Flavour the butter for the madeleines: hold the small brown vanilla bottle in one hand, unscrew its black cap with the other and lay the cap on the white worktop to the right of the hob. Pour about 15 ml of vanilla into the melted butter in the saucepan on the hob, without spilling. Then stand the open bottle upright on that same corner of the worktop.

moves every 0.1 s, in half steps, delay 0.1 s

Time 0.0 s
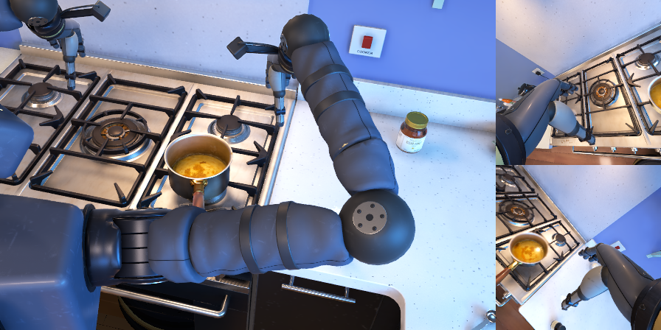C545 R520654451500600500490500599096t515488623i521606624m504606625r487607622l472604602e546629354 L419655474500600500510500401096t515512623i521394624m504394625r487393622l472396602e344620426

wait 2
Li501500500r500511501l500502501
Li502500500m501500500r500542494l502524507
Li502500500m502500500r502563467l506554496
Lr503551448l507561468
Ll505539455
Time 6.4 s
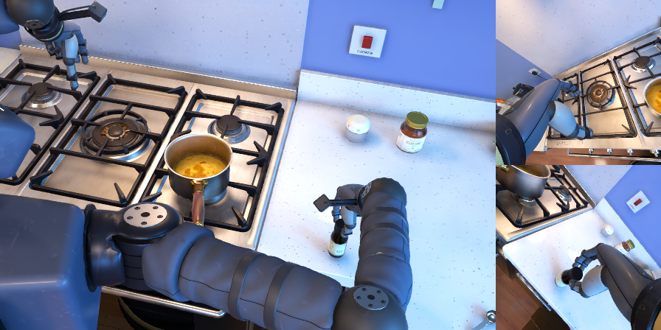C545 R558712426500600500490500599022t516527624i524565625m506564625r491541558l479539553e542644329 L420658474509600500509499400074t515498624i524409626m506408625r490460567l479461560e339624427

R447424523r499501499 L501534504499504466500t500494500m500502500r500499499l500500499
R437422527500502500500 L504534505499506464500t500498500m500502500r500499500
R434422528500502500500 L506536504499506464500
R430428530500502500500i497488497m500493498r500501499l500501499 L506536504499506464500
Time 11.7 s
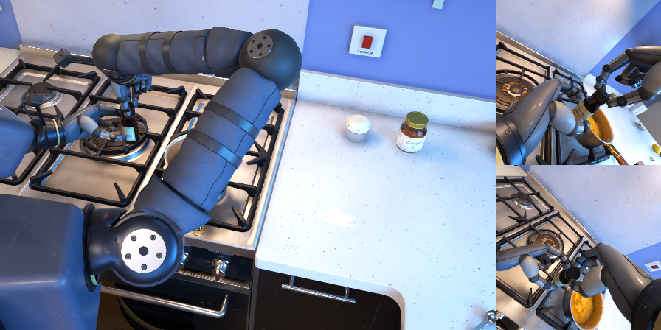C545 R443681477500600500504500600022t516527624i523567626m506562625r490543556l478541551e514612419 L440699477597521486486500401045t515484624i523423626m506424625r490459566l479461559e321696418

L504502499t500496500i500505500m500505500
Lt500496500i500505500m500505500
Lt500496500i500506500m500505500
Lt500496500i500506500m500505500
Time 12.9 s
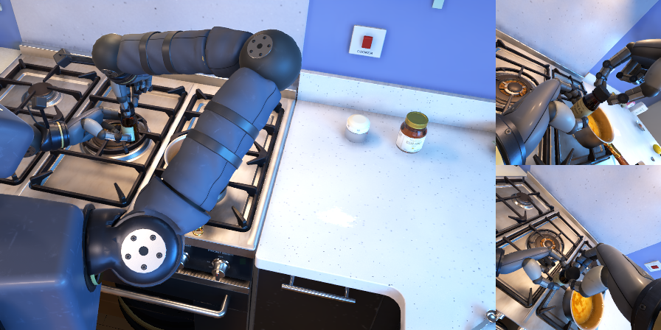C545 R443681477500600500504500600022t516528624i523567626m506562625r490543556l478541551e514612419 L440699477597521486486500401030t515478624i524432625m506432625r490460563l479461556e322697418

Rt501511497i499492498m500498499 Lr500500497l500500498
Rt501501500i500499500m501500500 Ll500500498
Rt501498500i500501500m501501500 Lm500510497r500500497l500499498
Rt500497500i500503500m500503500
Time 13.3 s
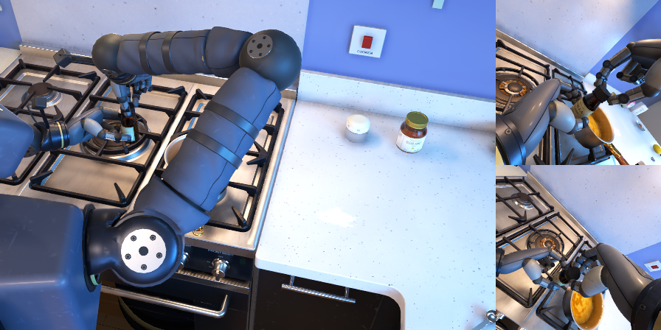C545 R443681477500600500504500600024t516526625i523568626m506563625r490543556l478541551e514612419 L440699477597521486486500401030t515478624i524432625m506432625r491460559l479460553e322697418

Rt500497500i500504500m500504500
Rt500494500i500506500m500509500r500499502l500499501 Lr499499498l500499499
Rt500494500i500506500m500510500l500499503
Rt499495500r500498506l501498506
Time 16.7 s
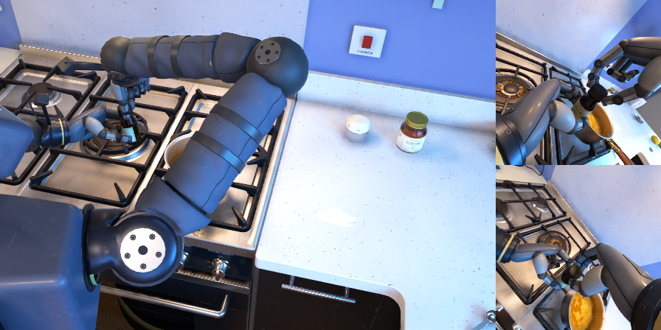C545 R442682477500600499477501597021t518529624i523568626m506562625r490540561l479539556e519616418 L441699476595524479478500402029t516477624i524433625m506432625r490457556l478458551e321681425

R500498500501454502500t499526490i499484495m500490495r500500497l500500498 L503500503500512500500e537330545
R499498498501448502500t499529489i498482494m499488495r500500497l500500498 L492500507501512502500e554342533
R499498498503434501500i498482494l500500498 L490500508501516502500e555392519
R499500498502424499500t498522492i498486495m500491496r499501498l500501498 L498500505499520503500e550438512
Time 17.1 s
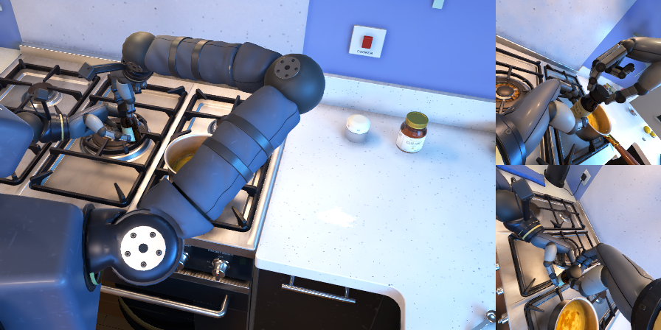C545 R442682477500600500440500580020t516530624i524568625m505562625r491540558l479539553e525623417 L441699477592524470469501405029t514477624i524434625m506432625r490457556l478458551e330651432

R500500500500420500500t500521493i498486496m501492497 L501500504498522501500
R500500500500418500500t501519494i498487497l500501499 L500500504498522501500t507468489i497515495e535482508
R500500500500416500500t502523492i498486496m500490496r500501499l500501499 L501500502498522501500
R499500498500414500500t503526490i498484495m500488495e475516534 L501500502500524500500e529504508
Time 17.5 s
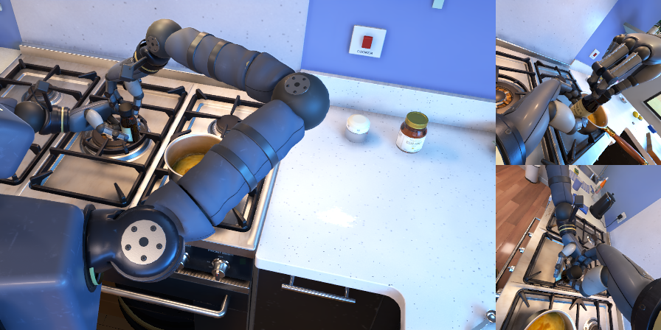C545 R442682477500600500405500531021t514529624i524568625m506563625r490541557l478541552e526633422 L441699478586524455454500411029t514478624i523433625m506432625r490457556l478458551e338646434

R499500496500410500500t503529489i498483494m499487494r500502499l500501499e456490537 L501500504500524500500e527514509
R499500496500410500500 L501500504498524501500e530520510
R499500498500422500500 L501502504498520501500
R500500500500440500500t504526491i497485496m501490496 L501502504498516501500e519520505
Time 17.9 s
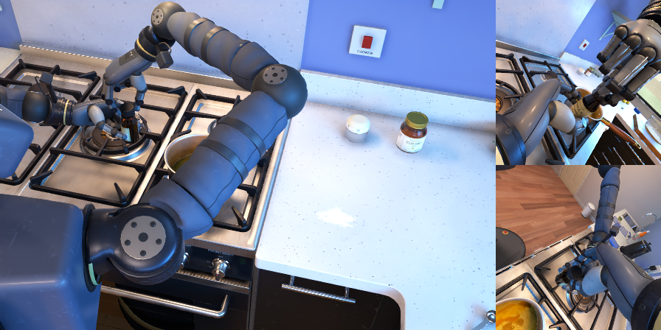C545 R441682477500600500405500468020t513529624i525567625m505562624r490542556l478542551e517634430 L441699478577525441439500421029t515478624i523433625m506433625r490457556l478458551e345649436

R501500497500464500500t505521493i498488497m501492497
Rt505520493m501493497
Rt504523492i498487496m500491496
Rt504526490i497485495m500490496 L500498500500500500500
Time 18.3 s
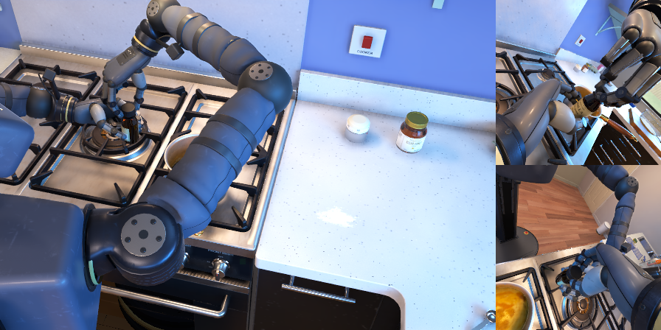C545 R442682477499600500412499453021t514529624i525567625m506562625r490543556l478542551e513635433 L441699478574525438436500423029t515478624i523433625m506433625r490457556l478458551e346651436

Rt504529488i497484494m500489495
Rt504527490i497485495m500490496
Rt502512497i499493499m500495499 Lt505471491i499513496m500513496
Rt500499500i501500500m500501500 Lt505473492i499512496m500512496
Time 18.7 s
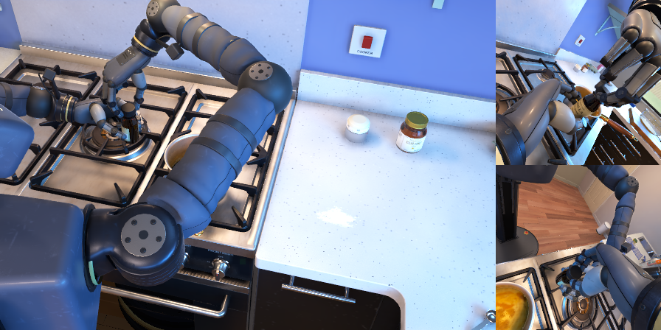C545 R442682477499600500412499453021t514529624i524567625m506563625r490543556l478542551e513635433 L441699478574525438436500423030t515478624i523433625m506433625r490457556l478458551e346651436

R499498498t500498500i500502500m500502500 Lt505475493i499512497m500511497
Rt500498500i500503500m500503500 Lt505476493
Rt500497500i500504500m500504500 Li498511497
Rt501492500i500508500m500510500r500498502l500499501 Lt504477494
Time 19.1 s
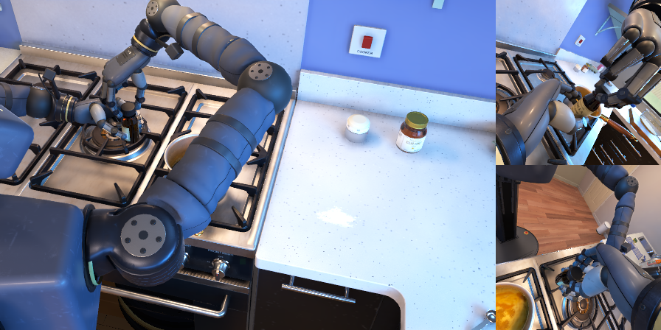C545 R442682477500600500412499453030t513523624i525571625m506567625r490542556l478542551e513635433 L441699478574525438436500423030t517477624i523433626m506432625r490457556l478458551e346651436

Rt502492500i499505500m500511500r500498506l500499503 Lt503478494
Rm500508500r500500505 Lm500510496
Rt501499500m500502500r500500503l501498506
Rt500501500r500500502l501499503 Lt501479495
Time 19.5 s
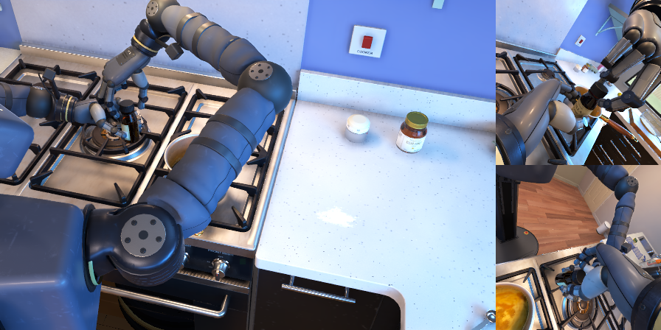C545 R442682477500600500412500453044t515517624i524575625m506576625r490541561l478540555e513635433 L441699478574525438436500423030t518477624i523432626m507433625r490457556l478458551e346651436

Rr500500502l500500503
Rr500500502l500500502
Rr500500502
Rr500500502 Lt500478494i499510497m499509497
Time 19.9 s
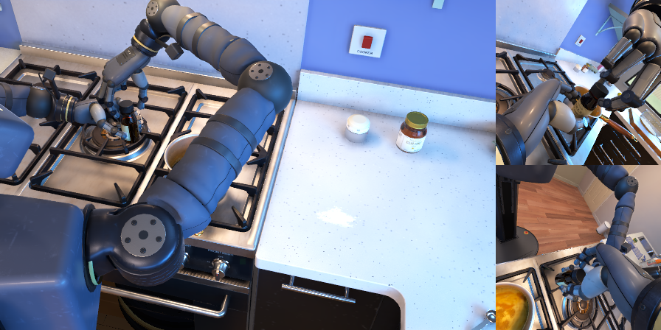C545 R442682477500600500411500453042t515518624i524575625m506575625r490541564l478539558e513635433 L441699478574525438436500423030t517478624i523433625m507433625r490457556l478458551e346651436

R500500500500512500500r500500502l501500501 L499500498499498498500
R500500500500532500500 L499500496499492498500
R499500498502558499500r500499501 L499498496499484498500
R500500496502578499500 L497498497499478498500
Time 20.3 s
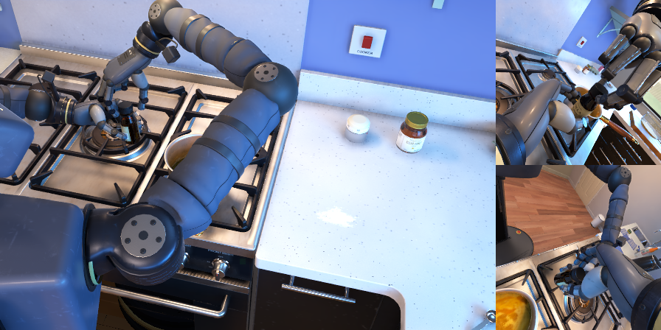C545 R442682477500600500403500476042t515518624i524575625m506575625r490541565l479539559e518633429 L441699478578524443441500419030t515478624i523433625m506432626r490457556l478458551e342651435

R500498496500588500500 L496498495499476498500
R499498498500592500500e526446447 L496500495499476498500
R498498501500588500500 L496500495499478498500
R497498499501582502500 L496500495499478498500
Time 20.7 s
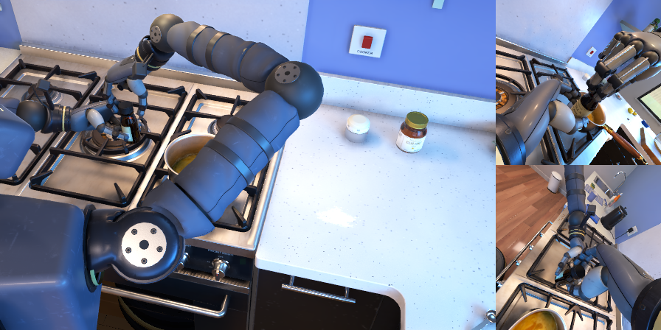C545 R442682477501600500409501542042t515518624i524575625m506576625r490540566l479539559e524622418 L441699478588522457456500410030t515478624i523433625m506432626r490457556l478458551e333654433

R497500499500578500500e462408459 L499498496499478498500
R497498499500572500500 L499498496499482498500
R499498498500566500500 L499498496499484498500
R499500498498564501500e444442483 L499500496499484498500
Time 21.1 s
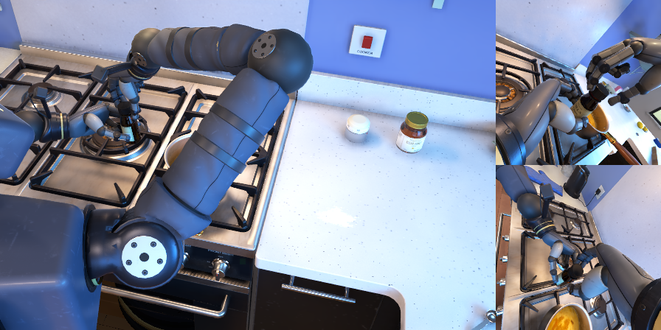C545 R442682476500600500449500586042t515518624i524575625m506576625r490540566l479539559e512602410 L441699477594521472471500404030t515478624i523433625m506432626r490457556l478458551e325664430

R500500500498566501500e474486506 L500500496499482498500
R501500502500568500500e490510523 L503500497499482498500
R501500504502562499500e493518531 L501500497499484498500
R501498502502552499500e494520533 L497498499499486498500
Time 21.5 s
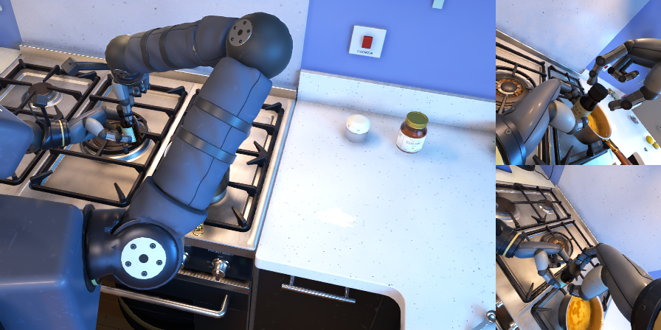C545 R442682477500600500489500599042t515518624i524575625m506576625r490540566l479539559e508602413 L441700477596520482482499402030t515477624i523433625m506432626r490457556l478458551e321688423

R499498498500532500500 L496496500499492498500
Re498506507
R499500498500502500500
hold
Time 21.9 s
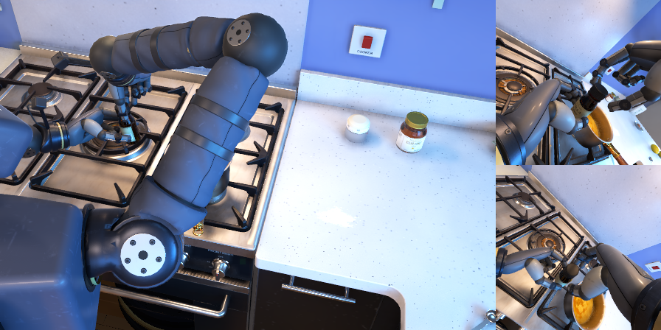C545 R442682477500600500504500600042t515518624i524575625m506576625r490540566l479539559e508604416 L440699477597520486486499401030t515477624i523433625m506432626r490457556l478458551e321694420

hold
hold
hold
hold
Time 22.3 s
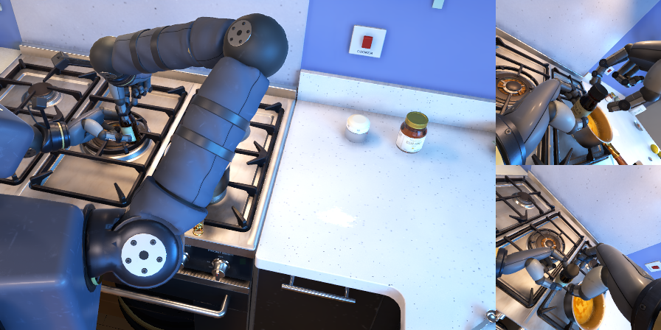C545 R441682477500600500504500600042t515518624i524575625m506576625r490540566l479539559e508604416 L440699477597520486486499401030t515477624i523433625m506432626r490457556l478458551e321693420

R499500498
hold
hold
Rt500503500i500498500m500498500 L498496501504498516500
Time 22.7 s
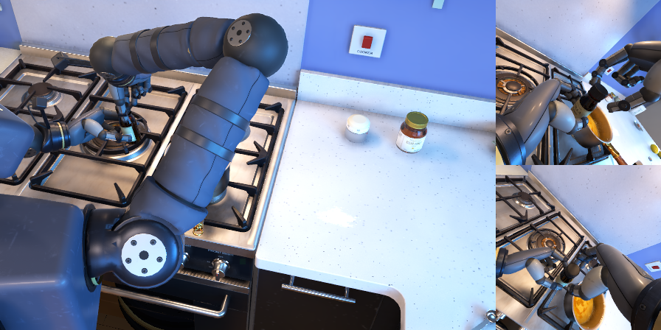C545 R441682477500600500504500600042t515518624i524575625m506576625r490540566l479539559e508604416 L440700477597521486486499401030t515477624i523433625m506432626r490457556l478458551e321693420

Rt500505500i500495500m500496500 L496494501509498529500
Rt500505500m500496500 L497494499507500523500
Rt500505500i500495500m500496500 L499498498503500512500
Rt500504500i500495500m500496500
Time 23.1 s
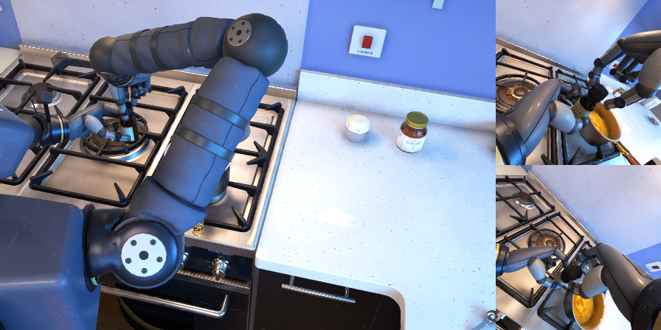C545 R442682476500600500504500600032t515523625i524570625m506571625r490540566l479539559e508604416 L440699477593535487486501401030t515478624i523433625m506432626r490457556l478458551e321689422

Rt500504500i500495500m500496500 L500498500501500502500
Rt500505500i500495500m500496500
Rt499500500i500500499m500496500
Ri500501499m500496500
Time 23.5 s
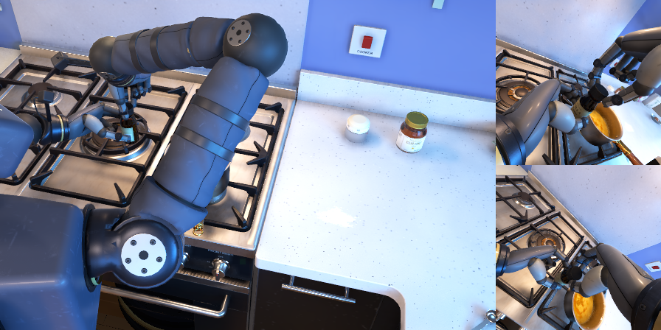C545 R441682477500600500504500600026t515526625i524568626m506566625r490540566l479539559e508604416 L440699477592536488486501401030t515477624i523433625m506432626r490457556l478458551e321689422

R500500500500496500500t500499499m500496500 L500498500500502500500
R500500500500484500500t501505499i500499500m500499500e531528507 L501500497500508500500
R500498500500468500500t501512498i499496500m500498499r500500498l500500499e553554514 L502498499500512500500
R503500501500460500500t501512498r500500497l500500497e557558508 L504500500500514500500
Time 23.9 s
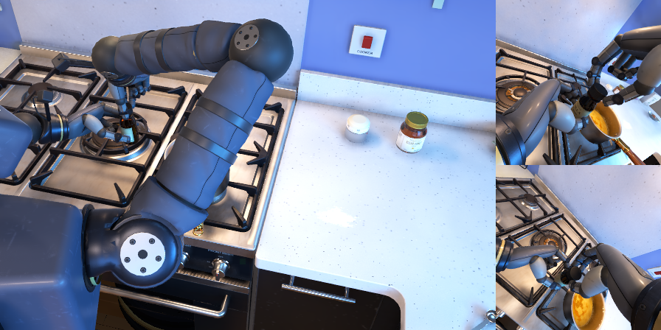C545 R441682477500600500487500599024t516528624i524568625m506565625r490540565l479539559e513610418 L440699477592536482480501402030t515477624i523433625m506432626r490457556l478458551e321683424

R503500503501458502500t500510498i499495499m500496498 L507498502500514500500e507394529
R501498502501456502500t500511497i499493498m500495497r500500497l501500497e521520494 L505498502500514500500e527354535
R497498499500448500500t500512497i499492498m500494498r500500497e530528495 L497498503500516500500m500511496e552336529
R497498499500434500500t500513496m500494498l501501498 L493498503500522500500
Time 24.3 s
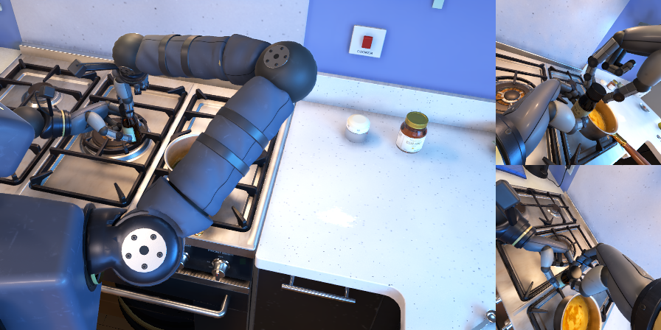C545 R441682477500600500457500590023t515528624i523568625m506564625r490540561l479539555e522617417 L441699477589535472470501405030t515477624i523433625m506432626r490457556l478458551e327655431

R499498503500424500500i499492498r500500497l500500498 L497498508501524502500
R500500504500422500500t501514496l500500498 L502498506501526502500
R499500503500422500500t501516495i499490497m500493497r500501497l500500498 L501500504500526500500e544484508
R496500500500422500500t501518494i499489497m499492496l500501498e495530521 L499500503498526501500e533504508
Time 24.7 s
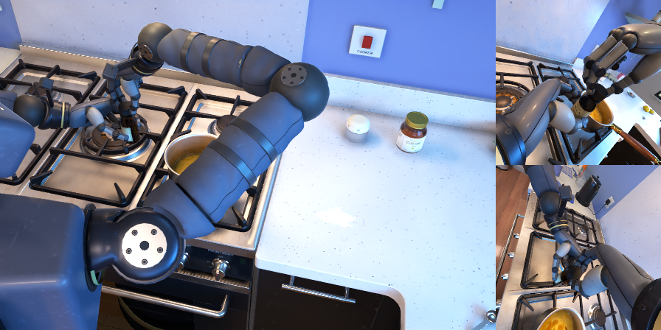C545 R441682478500600500415501552022t515529624i524568625m506564625r490540558l479540553e526628419 L441699478583536456453502412030t514477624i523433625m506432626r490457556l478458551e339642433

R495500498500420500500e480508525 L498500501498526501500e532512509
R496498500501420502500m500492497r499501499l500501499 L500498500500526500500e530516510
R497498499501422502500t502518495l500501499 L503498501500526500500e530524510
R497500499500422500500 L505500502500526500500
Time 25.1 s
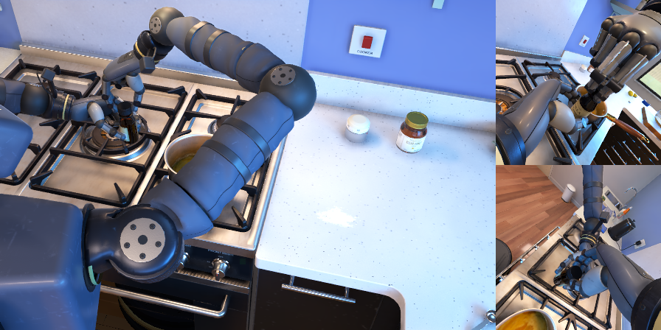C545 R440681477500600500401500488022t515529624i524567625m506564625r490541557l478541551e520632427 L440699478570536439434501425030t514477624i523433625m506432626r490457556l478458551e346645435

R497500499500430500500r500501499 L503500503500524500500
R497500499500446500500e460500529 L501498502500518500500t504479495
R497496499502466499500 L500498500500510500500
R499490496502486499500 L501498497500504500500
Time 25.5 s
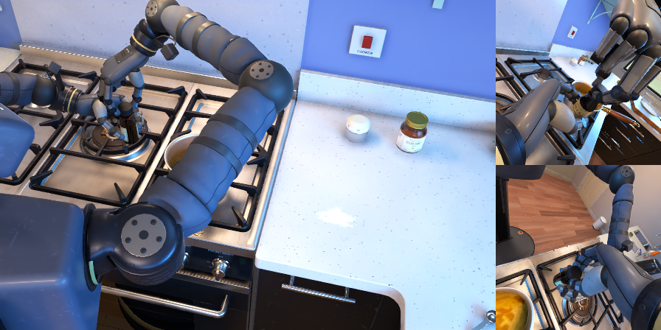C545 R440681478500600500410500456022t514529624i524567625m507564625r490542556l478541551e512634433 L440699478563536431426501433030t515478624i523433625m506432626r490457556l478458551e353649437

R500492496
hold
R500498500
hold
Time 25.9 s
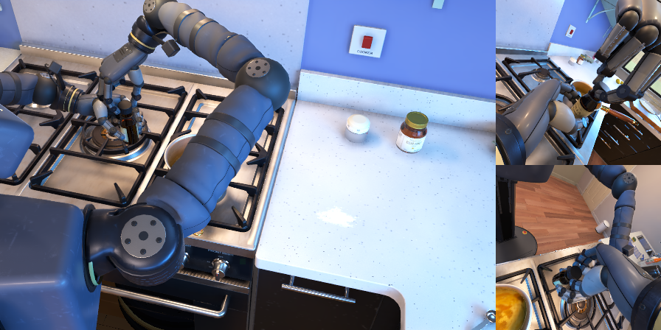C545 R440680477500600500411500455022t514529624i524567625m507564625r490542556l478541551e512633433 L441699478563536431426501433030t515478624i523433625m506432626r490457556l478458551e353649437

hold
R499494498500502500500
R502488499500506500500 L500498500
R512482497500512500500
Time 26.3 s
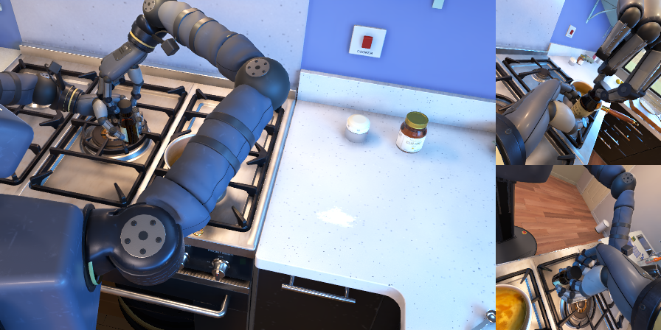C545 R440678477500600500409500458022t515529624i524567625m507564625r490542556l478541551e512633433 L441699478563536431426501433030t516478624i523433625m506432626r490457556l478458551e353649437

R526480496500520500500
R551486493500526500500
R574494490500530500500
R588510489500532500500e566498439
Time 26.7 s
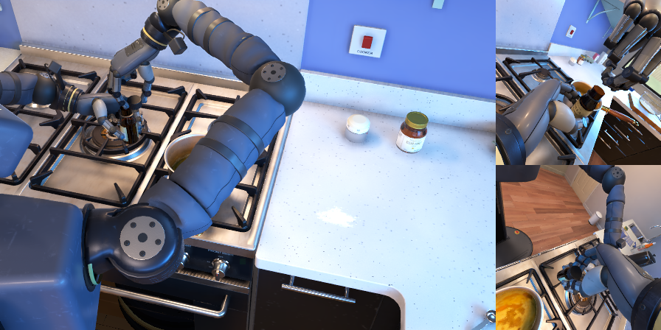C545 R450676476500600500403500474022t515529624i524567625m507564625r490542556l478541551e522632425 L440699478563536431426501433030t516478624i523433625m506432626r490457556l478458551e353649437

R594524489500534500500e566504433
R596534488500532500500
R596540488500532500500
R597544490499532498500e553528434
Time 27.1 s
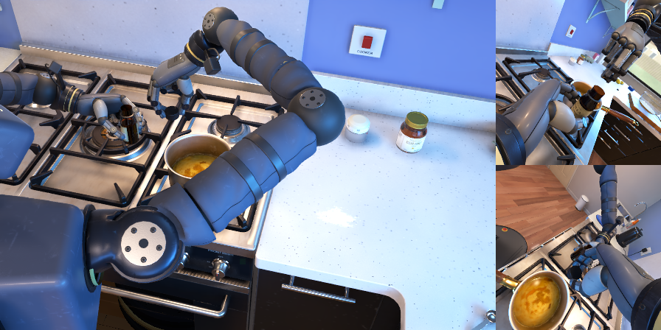C545 R472683474500600500400500499022t515529624i524567625m507564625r490542556l478541551e537636410 L441699478563536431426501433030t516478624i523433625m506432626r490457556l478458551e353649437

R596544488499530498500e545526435
R594542489500530500500
R594540489500532500500t503518495r500501500
R596542488499532498500
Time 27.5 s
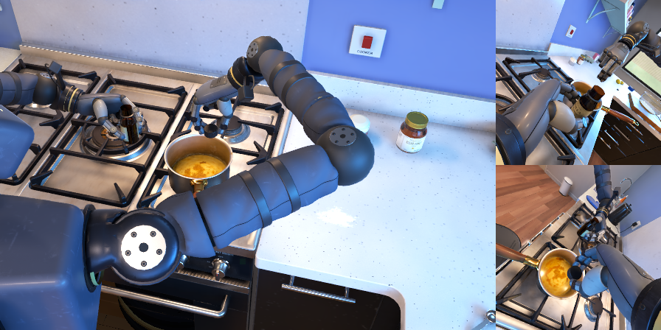C545 R493693472499600500403499523022t515529624i524567625m507564625r490542556l478541551e546644396 L441699478563536431426501433030t516478624i523433625m506432626r490457556l478458551e353649437

R596544488499530498500
R594542489500530500500
R591544490500532500500
R584550490499532498500
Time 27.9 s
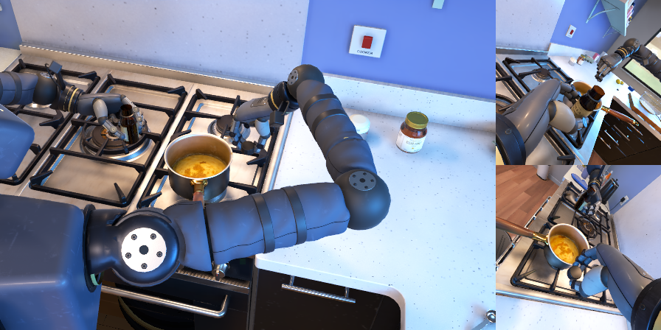C545 R514703469499600500411499546022t515529624i524567625m507564624r490543556l478542551e551655384 L441699478563536431426501433030t516478624i523433625m506432626r490457556l478458551e353649437

R578558491499530498500
R572564491501530497500
R564570492501530497500
R560572494500530500500
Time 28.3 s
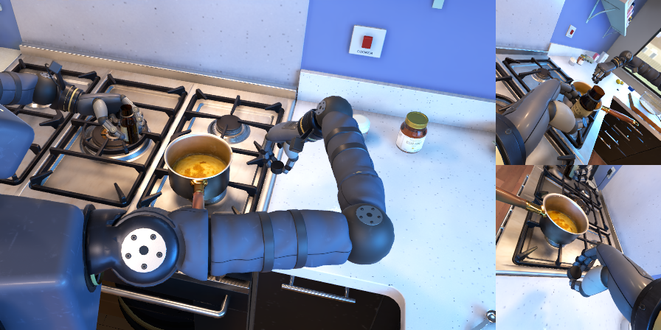C545 R532719467500600500426500567022t515529624i524567625m507564624r490543556l478542551e552664376 L441699478563536431426501433030t516478624i523433625m506432626r490457556l478458551e353649437

R557572492500530500500 Lt501479495
R551568493502526499500
R541560495502520499500
R526548496499514498500
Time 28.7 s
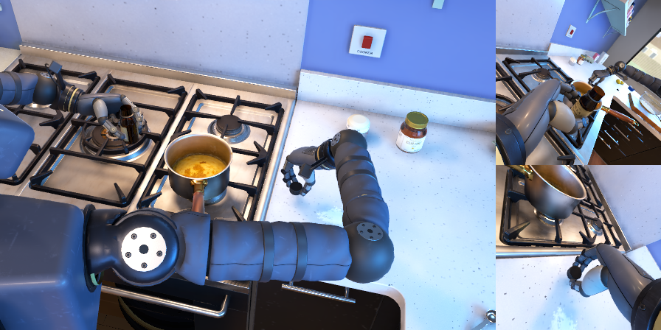C545 R542732466499600500438500579022t515529624i524567625m507564624r490543556l478542551e553667372 L441699478563536431426501433030t515478624i523433625m506432626r490457556l478458551e353649437

R514536499499508498500
R506522500
R500510500
hold
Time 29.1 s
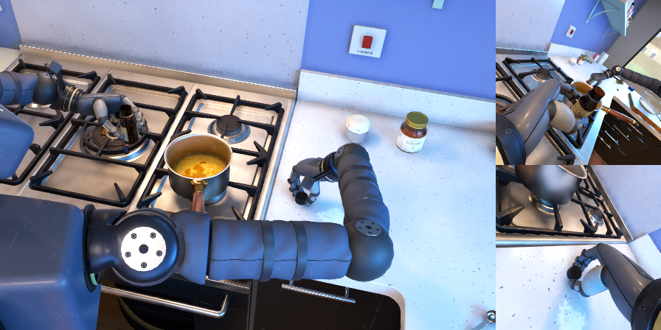C545 R544737466500600500441500581022t516528624i524567625m507563624r490543556l478542551e553667373 L441699478563536431426501433030t515478624i523433625m506432626r490457556l478458551e353649437

hold
hold
R499502498t501509498i499495499m500497499
R499500498t499500500i500499500m500500501
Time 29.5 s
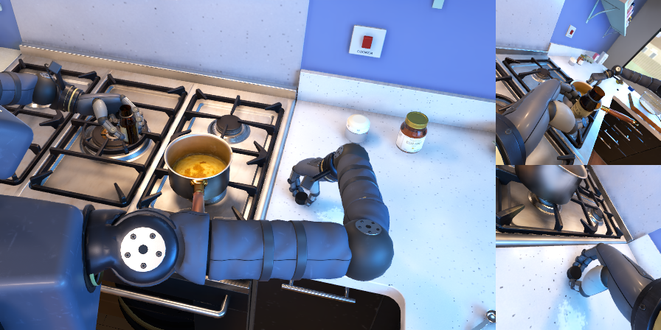C545 R544737466500600500441500581022t516529624i524567625m507564625r490543556l478542551e553667373 L441699478563536431426501433030t515478624i523433625m506432626r490457556l478458551e353649437

Rt500498500i500501500m500501500
Rt500497500i500503500m500502500
R499498498t500496500i500504500m500504499
Rt500491500i500508500m500509500r500499502l500499501
